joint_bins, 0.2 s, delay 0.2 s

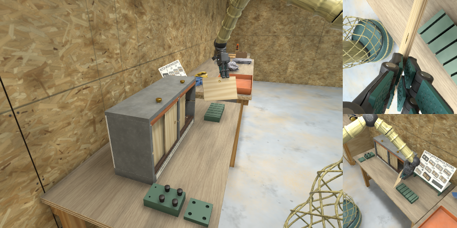R joints 122 24 -47 85 -143 74 86, 554 -704 311, -19 43 -88, 30 -83 -47, 6. Torso joints 798. Base. Camera 703 652 632, 15 -90 -42, -99 -16 -1

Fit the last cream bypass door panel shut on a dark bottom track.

126 132 137 123 127 142 113 0 128 128 128 128
